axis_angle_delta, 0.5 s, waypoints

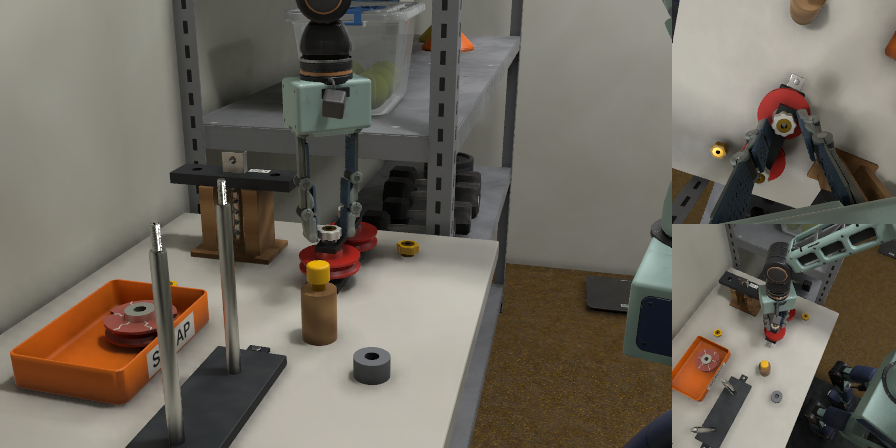R 477 77 85, 0 0 -100, 62 78 0, 38. Base. Camera 22 854 405, 47 -82 -34, -87 -49 -1

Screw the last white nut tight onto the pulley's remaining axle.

position: 0.0 0.0 0.0; rotation: 0.36 -0.08 0.93 1.3; gripper: 2.0
